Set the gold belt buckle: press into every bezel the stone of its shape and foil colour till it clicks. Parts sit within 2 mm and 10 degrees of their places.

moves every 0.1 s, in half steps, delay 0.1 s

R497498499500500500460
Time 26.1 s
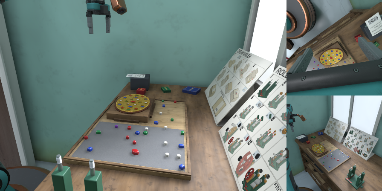C520 R446514507500600500552500586110

R506502493500498500460
R520510486500496500460
R544524475500492500460
R568540464500490500460
R589558452499486498500
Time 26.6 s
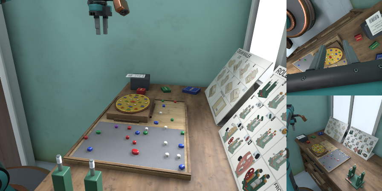C520 R451517504500600500549500587022

R605574444499484498500
R613584438499482498500
R617588437500482500500
R617592435500482500500
R617592435499482498500
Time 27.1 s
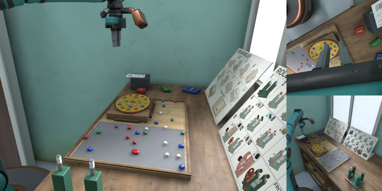C520 R472532493499600500539500592022

R617594435499482498500
R615596437499482498500
R615598437499482498500
R613600438501482497500
R613602438501482497500
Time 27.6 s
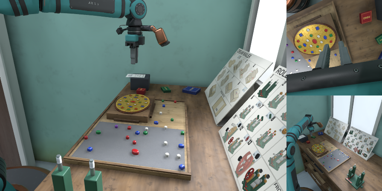C520 R494550482499600500528500596022

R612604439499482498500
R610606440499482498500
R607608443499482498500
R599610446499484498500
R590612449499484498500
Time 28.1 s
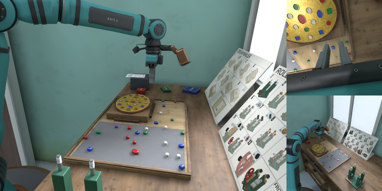C520 R514570471500600500517500599022

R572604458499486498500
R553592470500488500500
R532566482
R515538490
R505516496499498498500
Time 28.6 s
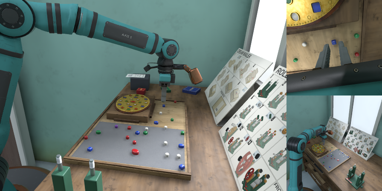C520 R525587465499600500510500600022

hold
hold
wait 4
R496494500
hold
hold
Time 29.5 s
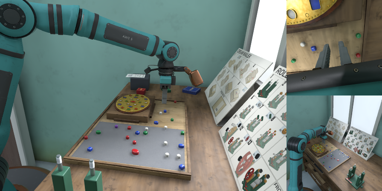C520 R525587465500600500509500600022

R496496500
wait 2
R498480490502500499496
R497468475
R498466443502502499500
R499480417
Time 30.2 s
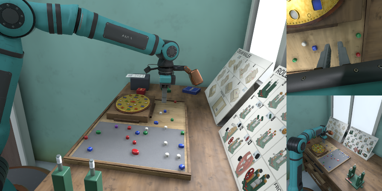C520 R525585463500600500509500600018

R497504413
R497524430500502500500
R498526456
hold
hold
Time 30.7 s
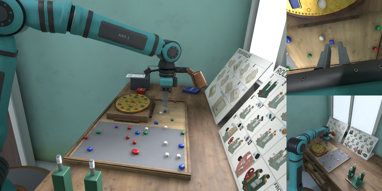C520 R524587451500600501511499599018

hold
hold
hold
R497512499500502500500
R497524499
R497528499
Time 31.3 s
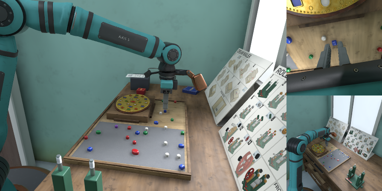C520 R524589450500600500511500599018

R497524499
hold
hold
hold
R498498501500500500482
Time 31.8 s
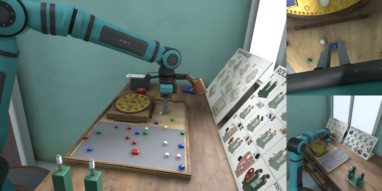C520 R524592450500600500512500599018

hold
hold
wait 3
R497482499
R496466501
R482440509500502500500
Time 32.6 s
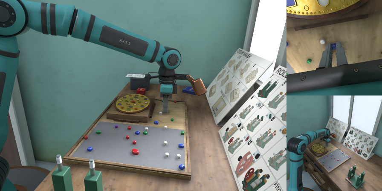C520 R525592450500600500511500599011

R463424522
R438416538500504500500
R417418552500506500500
R402434563500506500500
R399456566500508500500
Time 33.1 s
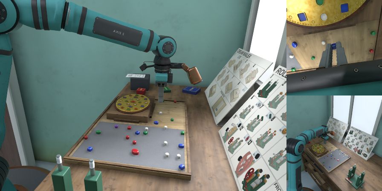C520 R516579456500600500514500599011

R415488553
R438514538
R465522522
R481516511500502500500
hold
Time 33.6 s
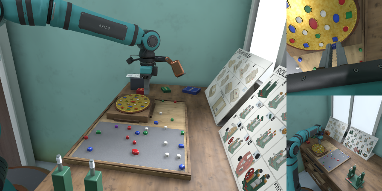C520 R504578464500600500517500599011

hold
hold
hold
R497508499
R497518499
R497524499
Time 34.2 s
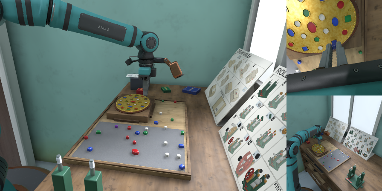C520 R503579465500600500517500598011

R499524498
R499522498
R497522499
R497518499
hold
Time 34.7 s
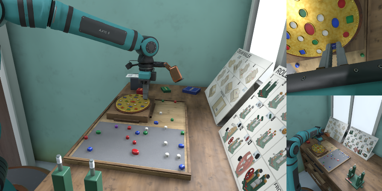C520 R503583465500600500517500598011

R497512499
hold
hold
R497504499
R497496499500500500510
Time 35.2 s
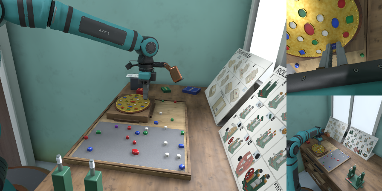C520 R503583465501600500517500599011

R497494499500500500506
hold
R496492500
R496492500
R497482499
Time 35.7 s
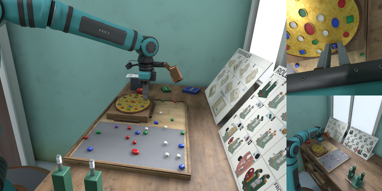C520 R503583464500600500517500599017

R500468496500500500505
R514456480
R531454458
R554472433
R568496415
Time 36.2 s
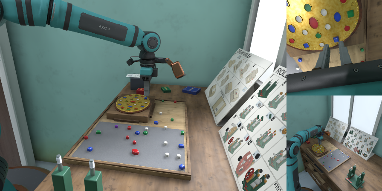C520 R506577460500600500517500599022

R573526411
R569550416
R551560436
R533556456
R517540477
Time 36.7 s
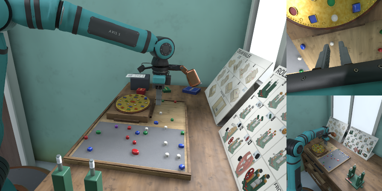C520 R518584446500600501517500599022

R505522490
hold
hold
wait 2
R497512499
R497524499
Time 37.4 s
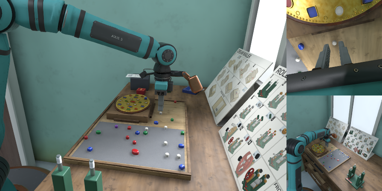C520 R519588445500600500517500599022

R497528499
R497522499
R497512499
hold
hold
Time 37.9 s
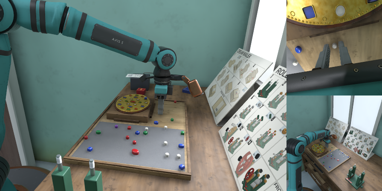C520 R519592445500600500517500599022

R498498501500500500478
hold
hold
hold
hold
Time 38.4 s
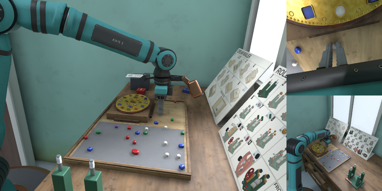C520 R519592445500600500517500599010

hold
R497482499
R496466500
R481440507500502500500
R460420519500504500500
R434416535500506500500
R414424545500508500500
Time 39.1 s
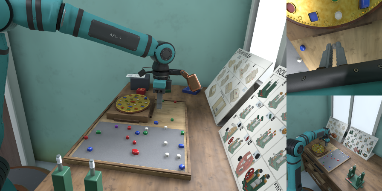C520 R515583447500600500519500598010

R414454545500508500500
R429482538
R453500524501504502500
hold
hold
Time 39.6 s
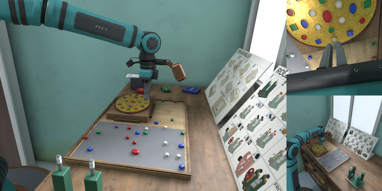C520 R504578453500600500522500597010

R494498500
hold
hold
R496508500
R496518500
R496524500
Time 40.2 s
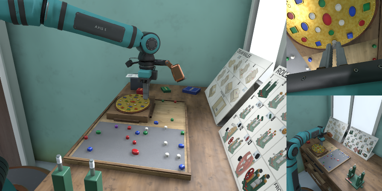C520 R503579454500600500522500597010

R497522499
R497522499499500498500
R497522499
R497518499
hold
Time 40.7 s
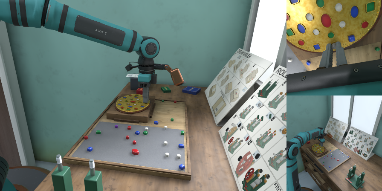C520 R503583454500600500522500597010

hold
hold
hold
hold
R497502499
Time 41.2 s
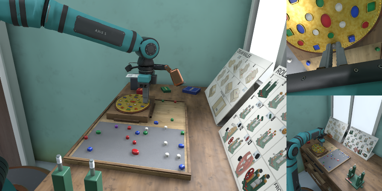C520 R503583454501600500522500597010

R497496499501500502510
R497494499500500500507
hold
hold
R496492500
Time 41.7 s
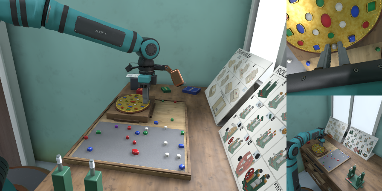C520 R503583454500600500522500597017

R497482499
R500468494500502500506
R508456469
R519454437500506500500
R532470398500508500500
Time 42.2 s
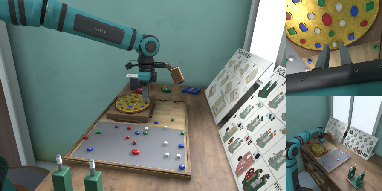C520 R504579452500600500523500597023

R539494372500512500500
R543522364500514500500
R539544370500514500500
R530556399500512500500
R521560430498510501500
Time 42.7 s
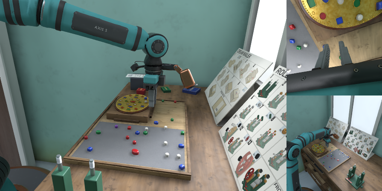C520 R511580430500600501530499595023

R511544460
R504526482497504499500
R499510492
hold
hold
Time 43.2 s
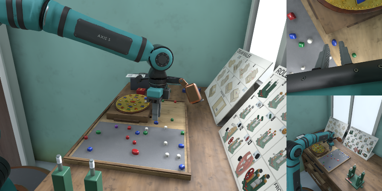C520 R513587423500600500534500594023

hold
R498510501500498500500
R498522501
R498528501
R498522501500498500500
R497512499
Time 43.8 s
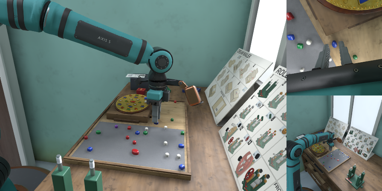C520 R513591423500600500533500594023

hold
hold
R497498499502500499477
hold
hold
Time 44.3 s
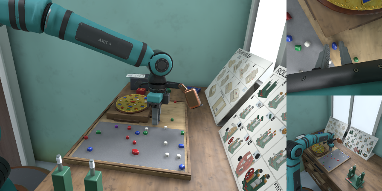C520 R513592423500600500533500594012

hold
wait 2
R498482501
R494466502
R476444515500496500500
R452430531500492500500
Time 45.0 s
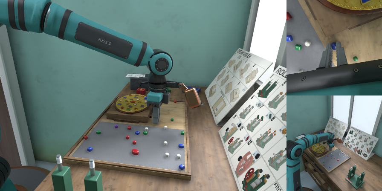C520 R513590423500600500533500594011

R423426552500488500500
R400432570500484500500
R388446578500482500500
R385462580500482500500
R402484569500484500500
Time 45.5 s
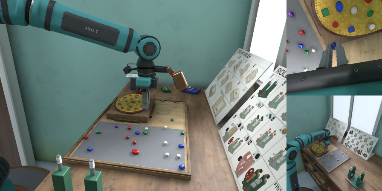C520 R498578434500600500525500597011

R422500553500486500500
R451508534
hold
hold
hold
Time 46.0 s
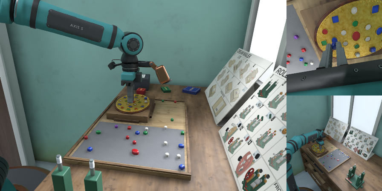C520 R487578442500600500517500598011

hold
hold
R497508499500502500500
R497518499
R497524499
R497522499
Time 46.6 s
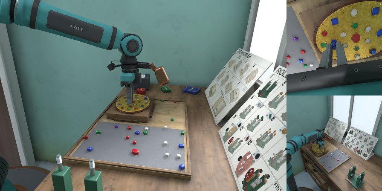C520 R487580442500600500518500598011

R497522499
R498522501
R498518501
hold
hold
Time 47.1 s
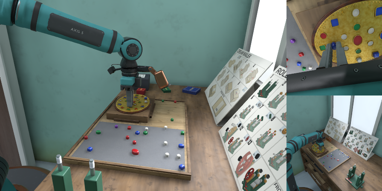C520 R487583442500600500518500598011

hold
R497504499
R497498499500500500510
R497496499500500500507
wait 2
R496490500
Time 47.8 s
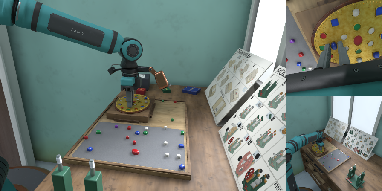C520 R487583442500600500518500598018

R498480501
R499468496500498500504
R511456477500486500500
R524454450500468500500
R539466421500446500500
